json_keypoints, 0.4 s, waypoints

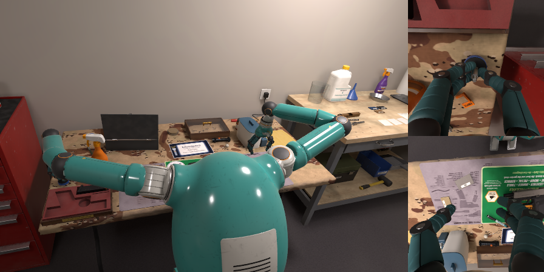R 371 -326 191, 0 -1 -100, 0 100 -1, 76, tips 0 -47 146, 12 46 147, -12 46 147. L 504 634 40, 0 1 -100, 2 100 1, 3, tips 0 12 145, 12 -8 146, -12 -8 147. Base. Camera -560 313 943, 79 -28 -54, -28 -96 9
{"right": {"points": [371.6, -325.3, 311.4, 371.3, -373.6, 191.6, 371.5, -278.1, 191.1], "thumb": [0.0, -46.9, 145.6], "index": [11.5, 45.6, 146.6], "middle": [-11.5, 45.8, 146.6]}, "left": {"points": [503.6, 633.0, 159.9, 504.3, 645.9, 40.0, 503.8, 622.9, 39.7], "thumb": [0.0, 11.9, 145.3], "index": [11.5, -8.2, 146.3], "middle": [-11.5, -8.0, 147.2]}, "base": [0.0, 0.0, 0.000]}

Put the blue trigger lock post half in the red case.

{"right": {"points": [371.4, -325.4, 311.4, 371.2, -374.0, 191.6, 371.4, -278.1, 191.2], "thumb": [0.0, -47.1, 145.5], "index": [11.5, 45.1, 147.2], "middle": [-11.5, 45.9, 146.7]}, "left": {"points": [501.0, 631.2, 226.3, 501.8, 642.5, 106.4, 501.4, 622.5, 106.2], "thumb": [0.0, 8.9, 143.6], "index": [11.5, -6.1, 145.4], "middle": [-11.5, -5.1, 146.2]}, "base": [-0.1, -0.1, 0.000]}
